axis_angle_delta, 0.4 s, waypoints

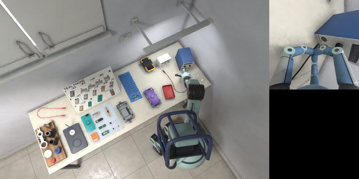R 397 -413 41, 50 -50 -71, -4 -83 56, 1, tips 0 -10 133, 6 3 131, -8 6 133. Base. Camera 47 460 1596, 30 -24 -92, -60 -80 1

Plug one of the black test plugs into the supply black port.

position: 0.8 -0.2 0.2; rotation: -0.60 -0.68 -0.42 2.1; gripper: 0.0; thumb: 0.0 0.3 -0.2; index: -0.1 -0.1 0.0; middle: 0.4 -0.3 -0.3
base: 0.0 0.0 0.0
